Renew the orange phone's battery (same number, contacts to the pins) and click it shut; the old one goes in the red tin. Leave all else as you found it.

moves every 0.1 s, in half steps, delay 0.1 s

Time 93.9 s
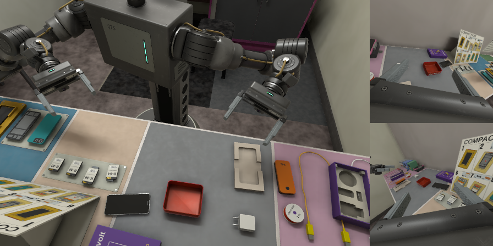C553 R423613353563523426423503436110e328629416 L541613329440530426421488560110e604634422

hold
B496500506
B486500520
B474499538
R508496507 L507498510 B465498552
R506496505 B460498558
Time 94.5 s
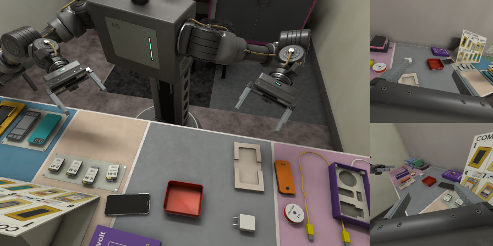C553 R435613356569523431429503430110e333629414 L554613342446530421416488553110e609634435

L502498503 B461498556
B466498549
B476499535
B489500515
R494502495 L494502492
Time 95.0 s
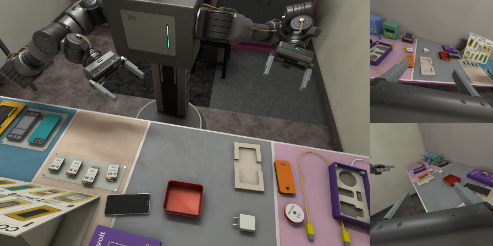C553 R461612369580523444442502418110e352629406 L581613377461529413408488538110e618634481

hold
hold
hold
R502500503
hold
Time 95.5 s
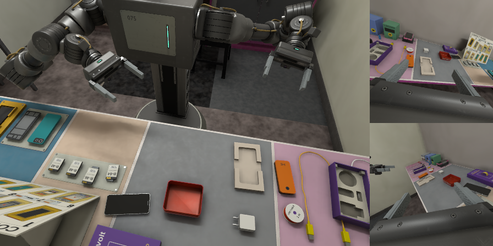C553 R460613369580523444442503419110e352629406 L580613376460530413408488538110e618634481

hold
hold
hold
R478510497499498498462 L508518477505494496460
R451520492498494497500 L513538448511488492460
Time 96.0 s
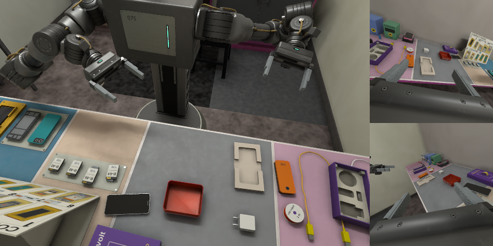C553 R460613369580523444442503418110e352629406 L580614375461530413408488537110e618634481

R426532488497490492500 L514554422516486488460
R412538486496486491500 L514564409516484488469
R407540490494486492500 L515570404517482490500
R406540491494484492500 L514572402516482491500e528466404
R405542494494482489500 L510572400514484489500e522468396
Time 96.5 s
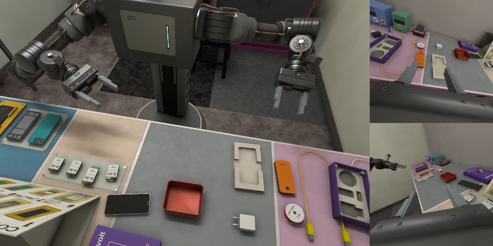C553 R440621366586516452451503413072e339644426 L584628354475544414403493524066e625626465

R404542495493482488500 L504570399513486490500
R404540502492480486500 L503570400511488492500
R409536509492478486500 L502568406511488492500
R428528511492478489500 L501556422508490491500
R448520511493482490500 L500542440506492495500
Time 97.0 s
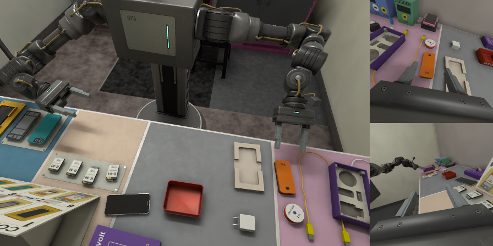C553 R416631367594504467467501406072e330650446 L584646330488555417401499513066e628616440

R474510509 L500522467
hold
hold
R503500500
hold
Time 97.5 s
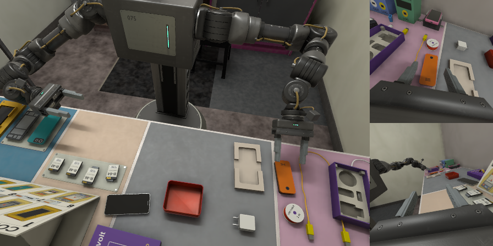C553 R411633368596500472472500404072e329649449 L584650324491556418401500511066e628613432

hold
L498514487
L497528472
L496540465
L496542468
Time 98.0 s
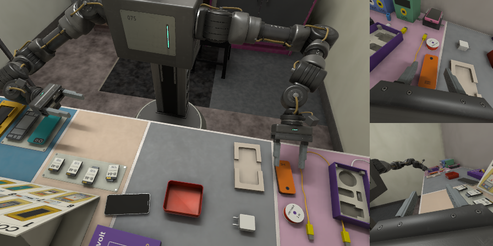C553 R412633368596500472472500404072e329649449 L584653320491556418401500510066e628612429

L496536478
L499528488
L502516496
hold
hold
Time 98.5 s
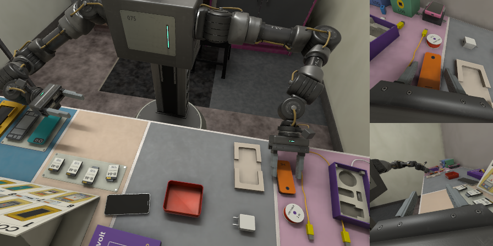C553 R412633368596500472472500404072e329649449 L583661316491556418401500510066e627610424

L498498501499500498474
hold
hold
hold
hold
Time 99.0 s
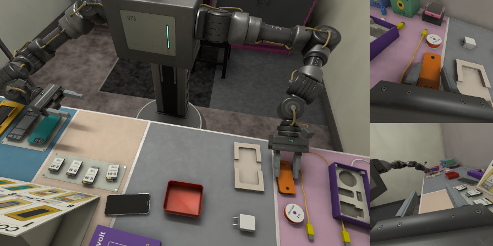C553 R412633368596500472472500404072e329649449 L583660316492556417401500511047e627610424

hold
L500494500
L500470500500500500490
L496440501500502500500
L476416505500508500500
L451410512500516500500
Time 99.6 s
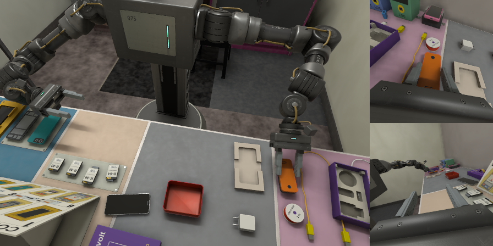C553 R412633368596500472472500404072e329649449 L583655316491556418401500511047e627610425

L417432520500526500500
L391462525500536500500
L377482530500542500500
L376486531500542500500
L375486534501542502500
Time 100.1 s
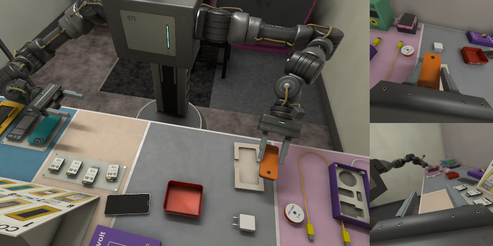C553 R412633368596500472472500404072e329649449 L562641322472556422406501534047e625607420

L374488535501542502500
Re500500500 L377488533500542500500e480474447
L377486533500542500500e477470442
L380484533500542500500e473468440
L378488537500542500500e466466435
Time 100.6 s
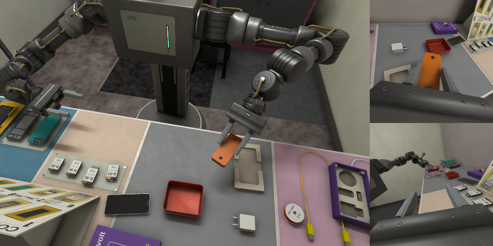C553 R412633368596500472472500404072e329649449 L531638330446556437424500565047e621601407

L379486536500542500500e457466430
L379486536500542500500e453466428
L380488537500542500500e443470425
L382486536500542503500e437470427
L382486536501540502500e432470426
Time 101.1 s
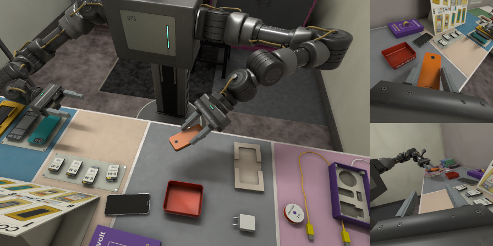C553 R412633368596500472472500404072e329649449 L500635340427557461453501588047e609592389

L382486536500540500500e421472425
L382486536500542500500e416472428
R502500499 L383488538500542500500
R515500496 L386486538500542503500
R531500492 L386486538500540503500
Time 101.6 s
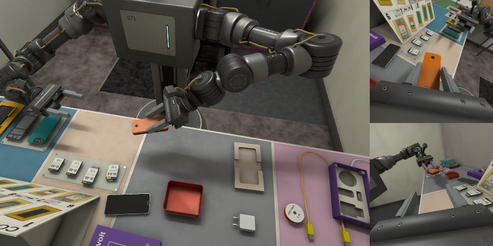C553 R412633368596500472472500404072e329649449 L470632350418557490488500599047e588585371

R542500489 L388488537500540500500e390484447
R544498489 L391486535500538500500e386480455
R538500491 L410488530500532500500
R534500492 L432490523498524501500
R524500495 L465494514500514503500
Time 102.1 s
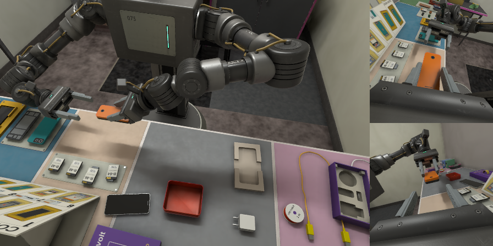C553 R421633365596500473473500404072e333652443 L443628359420557518522500598047e561581359

hold
L500500500500500500500
hold
hold
hold
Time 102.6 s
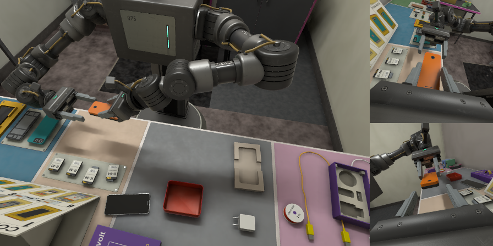C553 R424633365596500473473500404072e335653441 L438628361421556523528500596047e556581357

hold
R524500495500500500490
R547500489
R572498483500498497500
R580500480
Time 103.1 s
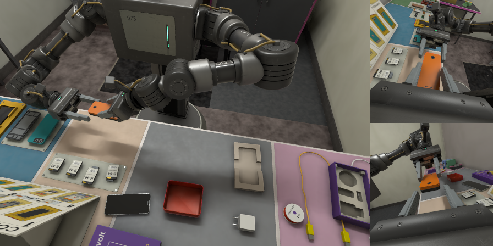C553 R430633363596500473473500404062e337654439 L438628361421557523527500596047e556581357

R570500483
R550500487
R525498494
hold
hold
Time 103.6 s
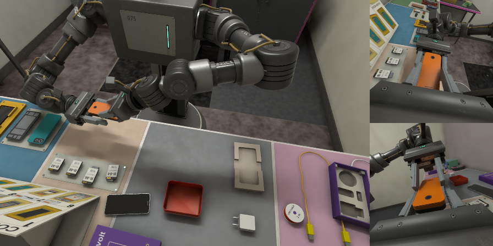C553 R443633360596499473473500404062e346657429 L438628361421556523527500596047e556581357

R500500500500500500477
hold
hold
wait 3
L501496502
L500480500
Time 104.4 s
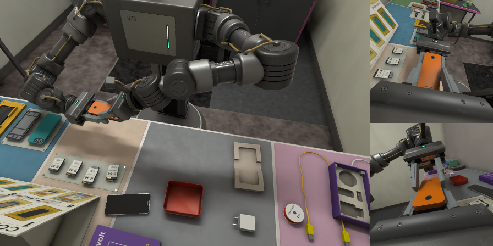C553 R443633360596499473473500404047e346657429 L438628361421556522527500596047e556581357

L500460500
L503448500
L509448498
L534464492
L561482484
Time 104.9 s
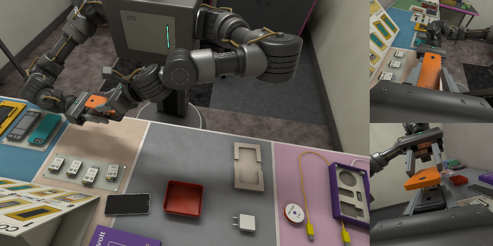C553 R443633360596499473473500404047e346657429 L439619361421556523527500596047e557577359

L587500479e575504526
L600510477
L602524476
L598540477
L587560479
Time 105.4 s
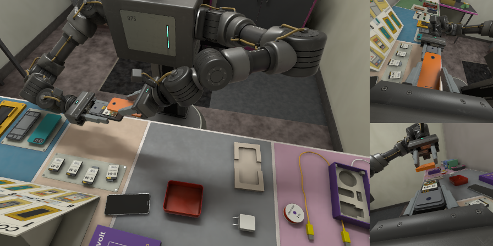C553 R443633360596499473473500404047e346657429 L459619355420556522527501596047e575579365

L578572481
L568582484500498500500
L559588485e538540517
L547596489e524538509
L534598492
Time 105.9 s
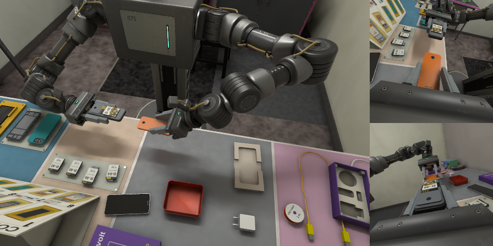C553 R443633360596499473473500404047e346657429 L479637350420556522527500596047e589589371

L519582496
L508560497
L502534499
hold
hold
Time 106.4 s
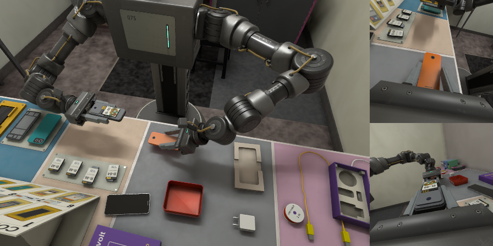C553 R443633360596499473473500404047e346657429 L484655349420556522527500596047e591597370

hold
hold
L500518500
L500536500
L500538500501498502500
